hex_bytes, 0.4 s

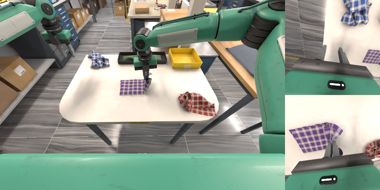R 22 409 444, 8 100 -1, 99 -8 6, 4. L -413 328 541, 0 100 0, 100 0 0, 41. Base. Head 0 52. Camera 488, 0 79 61, 100 0 0

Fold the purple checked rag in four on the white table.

80563E76F66F7E6806FF7800800800800800800A11800800800800800
